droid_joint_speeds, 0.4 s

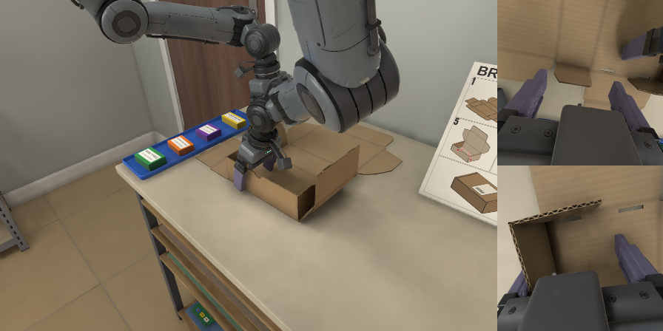R joints 23 5 -64 59 -36 -40 10, 359 74 17, 5 31 -95, 100 -9 2, 94. L joints 29 8 -26 54 -64 -60 -15, 498 109 98, -1 -14 -99, -99 10 0, 90. Torso joints 617. Base. Camera -183 -434 560, 59 57 -57, 65 -76 -8

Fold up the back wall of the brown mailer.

[0.00, 0.00, 0.00, -0.01, 0.00, 0.00, 0.00, 0.00, 0.19, -0.11, -0.25, -0.67, 0.59, 0.38, -0.51, 0.05, 0.000, 0.000, 0.000, 0.000]
